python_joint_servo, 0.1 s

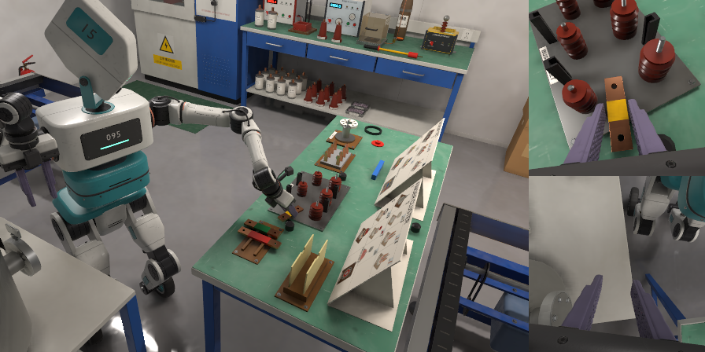R joints 6 132 27 122 -37 91 -139, 278 -277 269, 0 0 -100, 0 100 0, 44. L joints 90 42 -105 73 -116 94 121, 561 449 7, 3 57 -82, 100 -5 0, 36. Torso joints 269. Base. Camera 1273 -476 938, -56 61 -56, 71 71 6
right.servo_j([0.111, 2.304, 0.475, 2.136, -0.650, 1.581, -2.423])
right.gripper.move(0.044)
left.servo_j([1.575, 0.732, -1.826, 1.282, -2.026, 1.639, 2.114])
left.gripper.move(0.036)
torso.move(0.269)
base.move(0.000, 0.000, 0.000)

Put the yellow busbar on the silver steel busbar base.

left.gripper.move(0.000)
